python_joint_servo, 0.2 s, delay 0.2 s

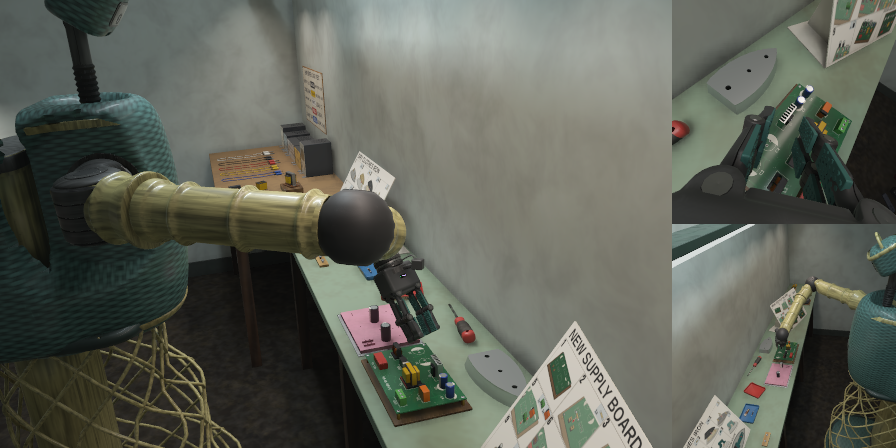R joints 93 39 65 116 58 100 145, 683 -227 113, 28 -56 -78, -90 -44 -1, 34. Torso joints 723. Camera 343 -1323 778, 14 93 -34, 98 -18 -7
arm.servo_j([1.626, 0.682, 1.127, 2.033, 1.018, 1.741, 2.534])
arm.gripper.move(0.034)
torso.move(0.723)

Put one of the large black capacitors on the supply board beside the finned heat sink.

arm.servo_j([1.647, 0.529, 1.091, 2.138, 0.878, 1.633, 2.357])
